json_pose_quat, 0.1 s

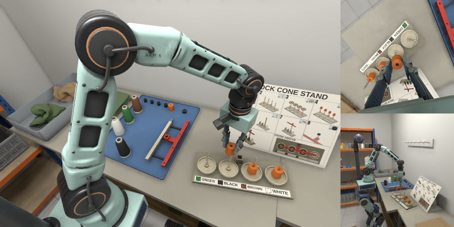R 346 -353 188, 0 1 -100, 44 90 1, 32. Base. Camera -94 -318 757, 67 29 -68, 29 -95 -11
{"arm": {"position": [0.346, -0.353, 0.188], "rotation": [0.001, -0.224, -0.975, -0.006], "gripper": 0.032}, "base": [0.000, 0.000, 0.000]}

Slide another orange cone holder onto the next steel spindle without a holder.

{"arm": {"position": [0.343, -0.359, 0.182], "rotation": [0.001, -0.224, -0.975, -0.004], "gripper": 0.026}}
